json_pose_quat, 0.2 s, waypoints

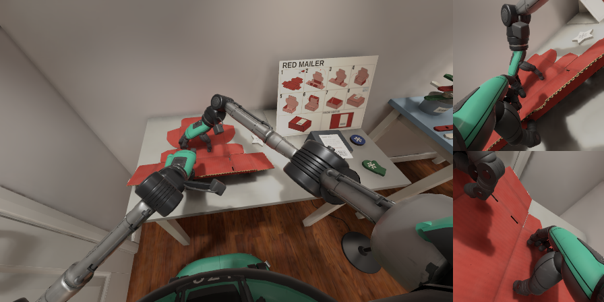R 542 40 21, -10 1 -100, 7 100 0, 79, tips 15 2 124, 21 92 125, 0 100 127, -13 92 121, -27 91 108. L 398 48 92, 21 -3 -98, -97 14 -22, 29, tips 16 -16 107, 16 -77 108, 6 -44 74, -10 -40 66, -21 -39 60. Base. Head -8 46. Camera 123 -12 535, 61 -10 -78, -14 -99 1
{"right": {"position": [0.542, 0.040, 0.021], "rotation": [0.050, -0.036, -0.998, -0.002], "gripper": 0.079, "thumb": [0.015, 0.002, 0.124], "index": [0.021, 0.092, 0.125], "middle": [0.000, 0.100, 0.127], "ring": [-0.013, 0.092, 0.121], "little": [-0.027, 0.091, 0.108]}, "left": {"position": [0.398, 0.048, 0.092], "rotation": [0.071, -0.650, 0.752, -0.082], "gripper": 0.029, "thumb": [0.016, -0.016, 0.107], "index": [0.016, -0.077, 0.108], "middle": [0.006, -0.044, 0.074], "ring": [-0.010, -0.040, 0.066], "little": [-0.021, -0.039, 0.060]}, "base": [0.000, 0.000, 0.000], "head": [-0.140, 0.802]}

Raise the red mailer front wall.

{"right": {"position": [0.534, 0.039, 0.030], "rotation": [0.011, -0.036, -0.999, 0.002], "gripper": 0.078, "middle": [0.003, 0.096, 0.126], "little": [-0.028, 0.094, 0.107]}, "left": {"position": [0.394, 0.049, 0.087], "rotation": [0.074, -0.650, 0.751, -0.085], "index": [0.016, -0.078, 0.107], "little": [-0.021, -0.040, 0.060]}}
